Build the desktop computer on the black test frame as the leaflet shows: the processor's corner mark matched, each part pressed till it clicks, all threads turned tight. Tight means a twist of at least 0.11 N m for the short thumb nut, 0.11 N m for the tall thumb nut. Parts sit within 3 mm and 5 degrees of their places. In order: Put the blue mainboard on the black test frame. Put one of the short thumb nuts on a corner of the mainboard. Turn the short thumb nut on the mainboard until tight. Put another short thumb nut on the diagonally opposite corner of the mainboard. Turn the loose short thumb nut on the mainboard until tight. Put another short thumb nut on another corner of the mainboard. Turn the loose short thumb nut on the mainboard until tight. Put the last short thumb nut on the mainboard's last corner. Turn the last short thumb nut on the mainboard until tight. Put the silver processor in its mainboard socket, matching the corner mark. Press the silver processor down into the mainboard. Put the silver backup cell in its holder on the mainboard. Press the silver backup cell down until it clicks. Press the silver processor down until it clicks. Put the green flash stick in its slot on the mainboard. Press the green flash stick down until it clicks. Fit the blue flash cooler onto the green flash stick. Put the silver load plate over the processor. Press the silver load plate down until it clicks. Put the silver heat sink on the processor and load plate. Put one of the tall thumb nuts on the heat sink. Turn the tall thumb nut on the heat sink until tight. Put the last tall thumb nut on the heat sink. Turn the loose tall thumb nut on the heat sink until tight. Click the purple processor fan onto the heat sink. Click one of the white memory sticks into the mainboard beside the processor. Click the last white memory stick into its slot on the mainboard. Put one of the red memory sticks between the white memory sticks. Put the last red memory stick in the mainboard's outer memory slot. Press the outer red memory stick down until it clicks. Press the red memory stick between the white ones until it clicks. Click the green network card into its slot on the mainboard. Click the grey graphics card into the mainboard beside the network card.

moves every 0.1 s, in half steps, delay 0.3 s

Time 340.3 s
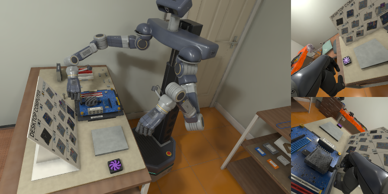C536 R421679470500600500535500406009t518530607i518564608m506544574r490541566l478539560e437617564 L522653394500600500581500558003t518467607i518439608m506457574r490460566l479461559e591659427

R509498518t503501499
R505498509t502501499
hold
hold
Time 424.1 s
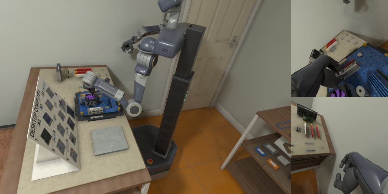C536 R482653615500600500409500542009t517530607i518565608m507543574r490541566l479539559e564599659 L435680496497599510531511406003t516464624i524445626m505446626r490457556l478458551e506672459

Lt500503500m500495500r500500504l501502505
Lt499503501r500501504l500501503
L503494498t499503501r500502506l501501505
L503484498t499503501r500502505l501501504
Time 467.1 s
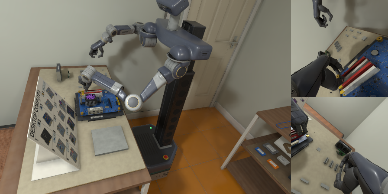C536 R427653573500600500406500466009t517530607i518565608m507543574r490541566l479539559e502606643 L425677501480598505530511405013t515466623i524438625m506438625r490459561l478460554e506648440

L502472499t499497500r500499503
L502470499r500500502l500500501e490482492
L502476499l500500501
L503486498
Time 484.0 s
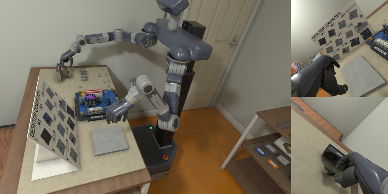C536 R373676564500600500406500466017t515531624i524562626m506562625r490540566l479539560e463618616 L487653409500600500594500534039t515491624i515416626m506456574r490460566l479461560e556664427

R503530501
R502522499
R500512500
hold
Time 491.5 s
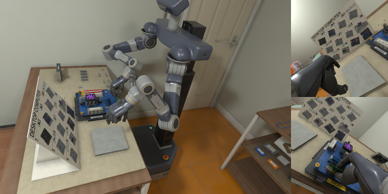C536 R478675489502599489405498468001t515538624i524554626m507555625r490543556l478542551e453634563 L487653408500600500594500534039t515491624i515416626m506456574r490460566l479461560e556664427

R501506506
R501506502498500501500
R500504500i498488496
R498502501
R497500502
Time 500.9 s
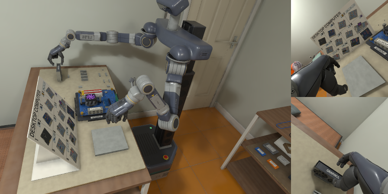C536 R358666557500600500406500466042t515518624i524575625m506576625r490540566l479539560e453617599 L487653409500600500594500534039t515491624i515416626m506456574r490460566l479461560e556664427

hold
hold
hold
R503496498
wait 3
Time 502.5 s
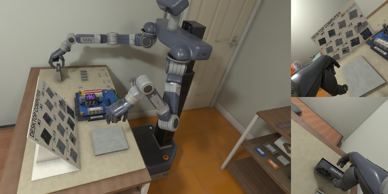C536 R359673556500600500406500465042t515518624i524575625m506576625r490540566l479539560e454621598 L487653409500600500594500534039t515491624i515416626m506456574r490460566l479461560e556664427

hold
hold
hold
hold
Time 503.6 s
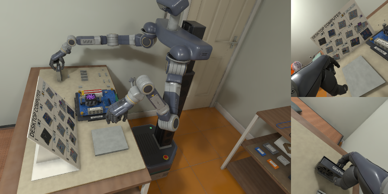C536 R359675556500600500406500465032t515524624i524570626m506571625r490540566l479539560e454622598 L487653409500600500594500534039t515491624i515416626m506456574r490460566l479461560e556664427

Rt500505500i500499500m500496500
Rt500499500m500496501
Rm500496500
Rt501511497i499492498m500497498r500500499l500501499
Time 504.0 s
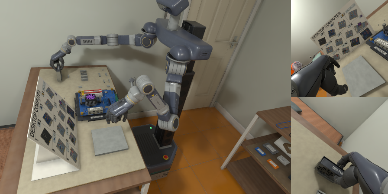C536 R359675556500600500406500465023t515528625i524565626m506566625r490540566l479539560e454622598 L487653409500600500594500534039t515491624i515416626m506456574r490460566l479461560e556664427

Rt502523493i498488496m500493496r500500497l500500498
Rt503530489i498485495m500490495l501500497
Rt503527490i498485495m500489495r500500497l501500497
R503494501r500500497
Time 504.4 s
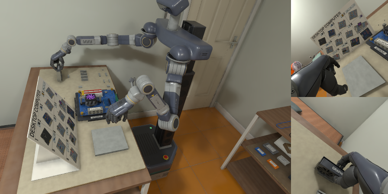C536 R359675556500600500406500465021t515528624i524564626m506564625r490540565l479539559e454622598 L487653409500600500594500534039t515491624i515416626m506456574r490460566l479461560e556664427

R503486501r500500497l500500498
R506472499r500500497l500500498e500482507
R515454493
R528450485r500501497l500501498
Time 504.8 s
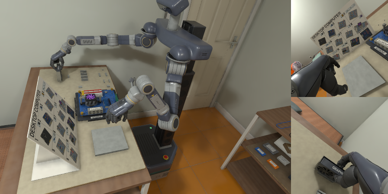C536 R359675556500600500406500465019t515530624i524564625m507564625r490540561l479539556e454622598 L487653409500600500594500534039t515491624i515416626m506456574r490460566l479461560e556664427

R542460477
R544474476
R532482483r499501499l500501498
R518490491
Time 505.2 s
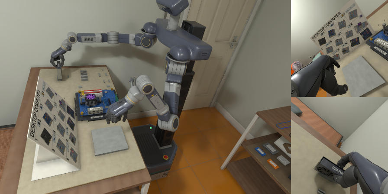C536 R363667554500600501406500465019t515530624i524564625m507564625r491541558l479540553e456618603 L487653409500600500594500534039t515491624i515416626m506456574r490460566l479461560e556664427

R508494498
Rr500501499l500501499
hold
hold
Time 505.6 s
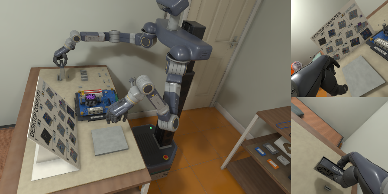C536 R368665551500600501406500465019t515530624i524564625m507564625r490542557l478541551e457617606 L487653409500600500594500534039t515491624i515416626m506456574r490460566l479461560e556664427

hold
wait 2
R503484498
R508468498
R531454493e506476517
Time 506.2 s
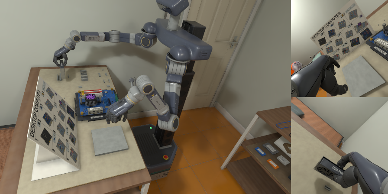C536 R368664550500600500406500465019t515530624i524564625m507564625r490542556l478542551e457617606 L487653409500600500594500534039t515491624i515416626m506456574r490460566l479461560e556664427

R559452490e515478533
R585466486e522486540
R601486481e527498542
R606496478e527502537
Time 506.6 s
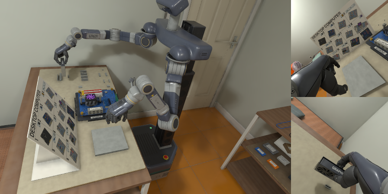C536 R375657549500600501406500465019t515530624i524564625m507564625r490542556l478542551e458613610 L487653409500600500594500534039t515491624i515416626m506456574r490460566l479461560e556664427

R606498478499500498500e528506535
R607498480e524504528
R609496479e519504519
R608496477e515500517
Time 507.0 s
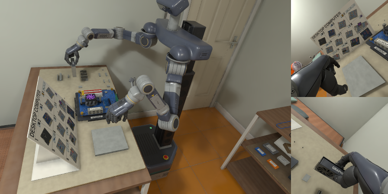C536 R397655544499600500406500465019t515530624i524564625m507564625r490542556l478542551e465614619 L487653409500600500594500534039t515491624i515416626m506456574r490460566l479461560e556664427

R608496477e510498513
R606498478t504526490r500501500e504502502
R607498476e495502491
R604496468500502500500e479500477
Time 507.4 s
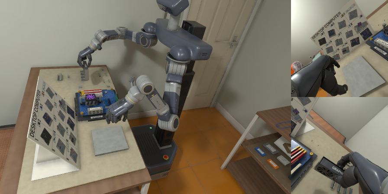C536 R420655539500600500406500465019t515530624i524564625m507564625r490542556l478542551e469614623 L487653409500600500594500534039t515491624i515416626m506456574r490460566l479461560e556664427

R600496461e464494459
R592496447e445490432
R584496433502500499500e431492401
R574496421e430494372
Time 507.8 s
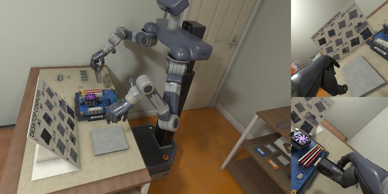C536 R443655532499600500406499466019t515530624i524564625m507564625r490543556l478542551e466614619 L487653409500600500594500534039t515491624i515416626m506456574r490460566l479461560e556664427

R564496412503500501500e437490356
R554496407503502501500e451472352
R547496404503502501500e471456352
R543502404503500501500e488446363
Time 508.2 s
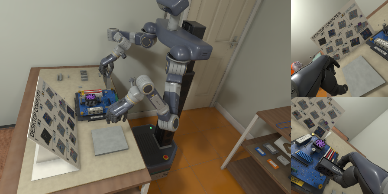C536 R459654515499600501406499466019t515530624i524564625m507564625r490543556l478542551e450612594 L487653409500600500594500534039t515491624i515416626m506456574r490460566l479461560e556664427

R540512411e502468380
R530532433500500500500e510502415
R518550461e510522447
R507544484
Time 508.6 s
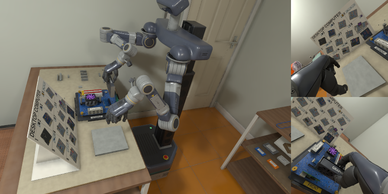C536 R467656494498600504406499467019t515530624i524564625m507564625r490543556l478542551e447603563 L487653408500600500594500534039t515491624i515416626m506456574r490460566l479461560e556664427

R503528498
hold
R502500503
hold
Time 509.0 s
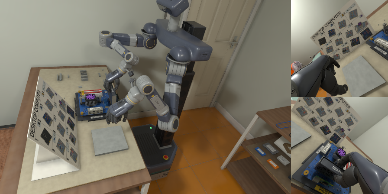C536 R470665488499600504406500467019t515530624i524564626m507564625r490543556l478542551e448608556 L487653408500600500594500534039t515491624i515416626m506456574r490460566l479461560e556664426

hold
hold
hold
hold
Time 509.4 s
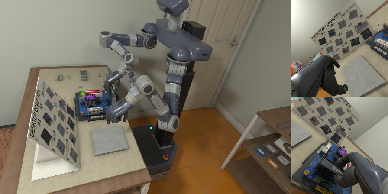C536 R470666488498600503406500467019t515530624i524564626m507564625r490543556l478542551e448608556 L487653408500600500594500534039t515491624i515416626m506456574r490460566l479461560e556664426

hold
hold
R500498504
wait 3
R500502504502498499500
R500506504502496499500
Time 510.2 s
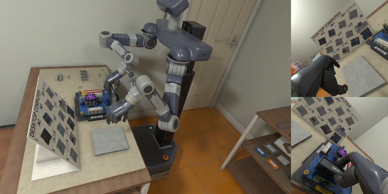C536 R470666488499600503406500467019t515530624i524564626m507564625r490543556l478542551e448608557 L487653408500600500594500534039t515491624i515416626m506456574r490460566l479461560e556664426

R500506504
R502504503
R499502503t505526490
hold
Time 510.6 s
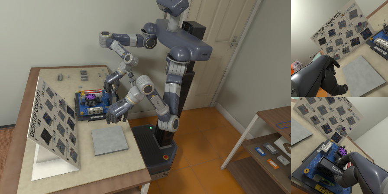C536 R469667488499600504406500465019t515530624i524564625m507564625r490543556l478542551e448609557 L487653408500600500594500534039t515491624i515416626m506456574r490460566l479461560e556664426

R498498501
R498498501
hold
R501500502
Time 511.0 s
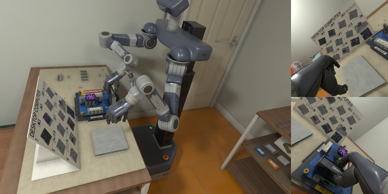C536 R469668488499600504406501465019t516530624i524564626m507564625r490543556l478542551e448609558 L487653408500600500594500534039t515491624i515416626m506456574r490460566l479461560e556664426

R503500501
R503500501499500498500
R504500502496500498500
R502500503495500499500
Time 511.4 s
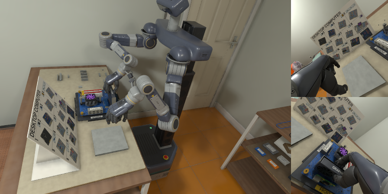C536 R469668488499600504406501465019t516530624i524564626m507564625r490543556l478542551e448609557 L487653408500600500594500534039t515491624i515416626m506456574r490460566l479461560e556664426

R500500504
R500500504497500499500
R500500504497500499500
hold
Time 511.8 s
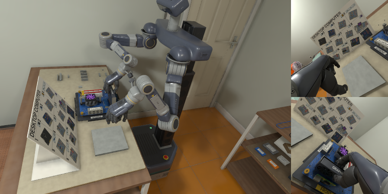C536 R469668488500600502406501465019t516530624i524564626m507564625r490543556l478542551e447610559 L487653409500600500594500534039t515491624i515416626m506456574r490460566l479461560e556664426

Rt503526491i497484495
R501498502
hold
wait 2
R502502503t505539481i497478491m498483492l500500501
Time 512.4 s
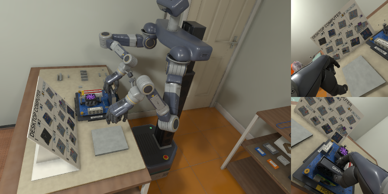C536 R469668489501600500406501465019t516530624i524564626m507564624r490543556l478542551e447610560 L487653408500600500594500534039t515491624i515416626m506456574r490460566l479461560e556664426

R502508503t507549470i495471486m498477487
R502518503t508550469m499476487e502504499
R505526504t508550469i494470486m499476487e502510499
R505532504t507551468i493471487l501500500e502514499
R503534505e502514499
R502534503
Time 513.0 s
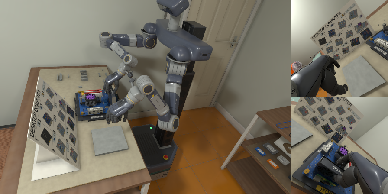C536 R469669489500600500406500466018t516531624i525563625m505563624r490543556l478542551e447610560 L487653409499600500594501534039t515491624i515416626m506456574r490460566l479461560e556664427

hold
R504528502
R504522502
R502508503
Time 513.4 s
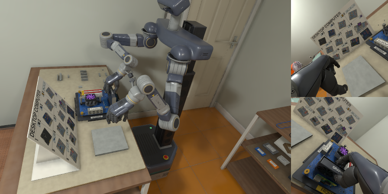C536 R469669489499600499406499466017t515531624i526563625m506563624r490543556l478542551e447611560 L487653409499600500594501534039t515491624i515416626m506456574r490460566l479461560e556664427

R501498502
R501494502
R501492502
hold
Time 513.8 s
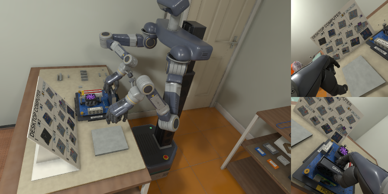C536 R469669489501600500406501466018t516530624i526563626m506563624r490543556l478542551e447610560 L487654408500600500594500534039t515491624i515416626m506456574r490460566l479461560e556664427

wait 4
Rt503530489i496485495m499487495
Rt500501500i500499500m500499500
Rt500499500i500501500m500501500
Rt500498499i501503499m500503499
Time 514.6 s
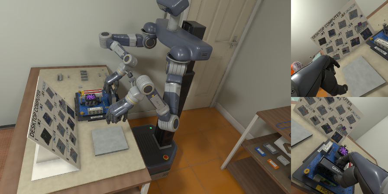C536 R469669489501600501406501466018t516530624i526563626m506563625r490543556l478542551e447610560 L487653408500600500594500534039t515491624i515416626m506456574r490460566l479461560e556664427

Rt500498499i500504499m500504499
Rt500493499i500507500m500508500r500499502l500499501
Rt500492500i499507500m500507501r500500504l500500503
Rt500495500i498504500m500503501r500499504l500499504
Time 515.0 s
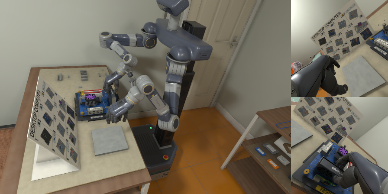C536 R469668488501600500406501465025t516526624i526566625m506566624r490543556l478542551e447610560 L487653409500600500594500534039t515491624i515416626m506456574r490460566l479461560e556664427

Rt499499501
Rt499501500r500497504l501497504
R502496503r500498505l501498503
R502490503t500501500l501499503
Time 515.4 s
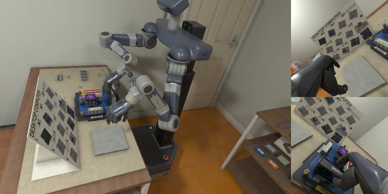C536 R469668489501600500406501465038t515520624i524572625m506572625r490542560l478541555e447610560 L487653408500600500594500534039t515491624i515416626m506456574r490460566l479461560e556664427

R501478502
R501466502r500500501l500500501e498480501
R503464501l500500501e497474502
R502472503
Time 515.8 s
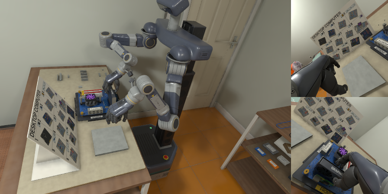C536 R469666489501600501406501465036t515521624i524573625m506572625r490540565l479539559e447609560 L487653408500600500594500534039t515491624i515416626m506456574r490460566l479461560e556664427

R501484502
R501494502
hold
hold
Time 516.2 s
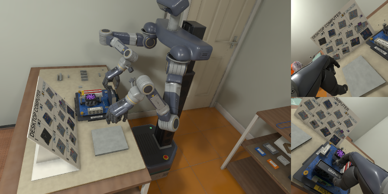C536 R469660489501600501406501465036t515521624i524573625m506572625r490540566l479539559e447605560 L487653408500600500594500534039t515491624i515416626m506456574r490460566l479461560e556664427

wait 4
R501488502
R500474504
R497454511
R490438522
